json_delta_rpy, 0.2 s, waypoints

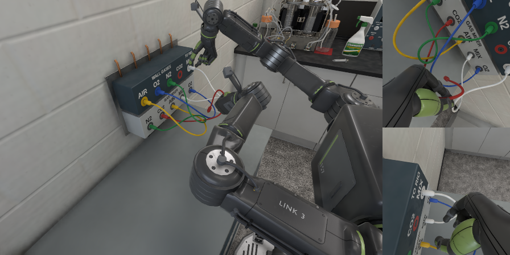R 585 -384 344, 56 27 -79, -32 -80 -51, 17, tips 15 25 124, 15 69 125, 6 44 74, -10 40 66, -22 39 60. L 425 -287 275, 18 -95 -25, -66 -31 68, 0, tips 15 -43 125, 18 -53 126, 7 -45 63, -11 -43 56, -22 -42 51. Base. Camera 306 371 694, 28 -69 -66, -94 -35 -4

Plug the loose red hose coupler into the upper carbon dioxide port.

{"right": {"position": {"x": -0.4, "y": -0.8, "z": 0.5}, "rotation": {"roll": -0.2, "pitch": -0.9, "yaw": 0.0}, "grip": 0.18, "thumb": {"thumb_x": 0.1, "thumb_y": -0.3, "thumb_z": 0.3}, "index": {"index_x": -0.3, "index_y": -0.2, "index_z": 0.9}, "middle": {"middle_x": 0.2, "middle_y": 0.1, "middle_z": -0.3}, "ring": {"ring_x": -0.1, "ring_y": 0.1, "ring_z": -0.3}, "little": {"little_x": 0.2, "little_y": 0.8, "little_z": -1.2}}, "left": {"position": {"x": -1.7, "y": 0.3, "z": 4.4}, "rotation": {"roll": -1.8, "pitch": -4.0, "yaw": 2.3}, "thumb": {"thumb_x": 1.8, "thumb_y": -22.8, "thumb_z": -9.4}, "index": {"index_x": 2.9, "index_y": 23.7, "index_z": -11.0}, "middle": {"middle_x": 0.0, "middle_y": 0.7, "middle_z": 0.7}, "ring": {"ring_x": 0.2, "ring_y": 0.3, "ring_z": 0.0}, "little": {"little_x": 0.8, "little_y": 0.9, "little_z": 0.7}}}
